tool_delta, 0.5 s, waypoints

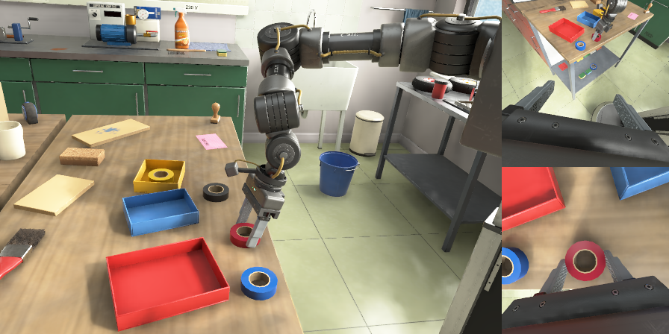R 27 516 706, -29 95 -10, -32 0 95, 67. L 414 282 341, -62 64 46, 65 8 76, 110. Camera 535, 3 45 89, 100 -7 0

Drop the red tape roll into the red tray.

R556479453501501497490 L500500500
